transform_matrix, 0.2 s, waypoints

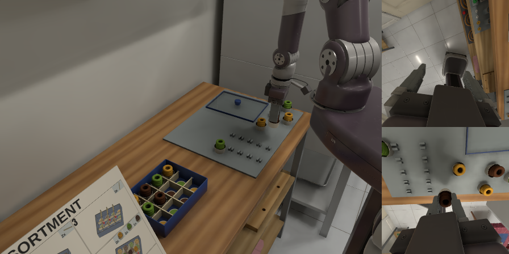R 15 -457 113, 0 -1 -100, -76 -65 1, 30. L 424 231 268, 0 0 -100, 0 -100 0, 94. Base. Camera 682 311 727, -34 -75 -56, -91 40 0
right matrix: 0.649 -0.761 0.000 0.015 -0.761 -0.649 -0.011 -0.457 0.009 0.007 -1.000 0.113; gripper: 0.030
left matrix: 1.000 0.000 -0.001 0.424 0.000 -1.000 0.002 0.231 -0.001 -0.002 -1.000 0.268; gripper: 0.094
base: 0.000 0.000 0.000

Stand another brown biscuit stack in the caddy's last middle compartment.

right matrix: 0.661 -0.751 0.007 0.067 -0.751 -0.661 -0.007 -0.445 0.010 0.000 -1.000 0.119; gripper: 0.024
left matrix: 1.000 0.000 -0.003 0.425 0.000 -1.000 0.001 0.231 -0.003 -0.001 -1.000 0.267
